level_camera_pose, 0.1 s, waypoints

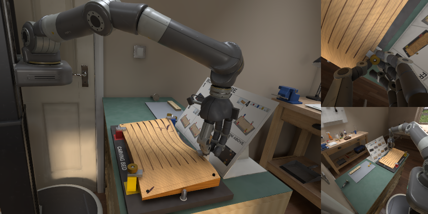R 188 309 555, 0 100 1, 65 -1 76, 13, tips 0 -18 174, 30 12 177, 0 18 178, -30 -4 172. Base. Camera 407, 3 32 95, 100 -9 0
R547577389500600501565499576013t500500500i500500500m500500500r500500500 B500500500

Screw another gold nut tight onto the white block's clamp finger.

R547577389500600500576500565000t500524488i500487494m500483493
